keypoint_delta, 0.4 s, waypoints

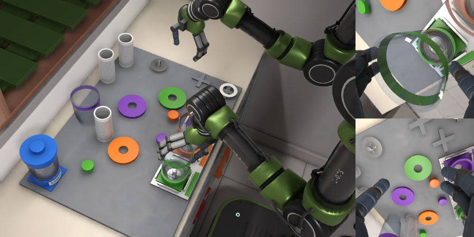R 108 899 952, 0 100 0, 75 0 -66, 72, tips 0 -45 145, 12 44 146, -12 44 147. L 84 980 596, -49 87 -8, 86 49 15, 93, tips 0 56 145, 12 -55 146, -12 -54 146. Base. Camera 1918, 7 80 60, 100 -9 0

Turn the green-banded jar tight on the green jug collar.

R500500500496500502503500496t500500500i500500500m500501500 L480502443497493529579506693t500467497i500522500m500521500 B500500500
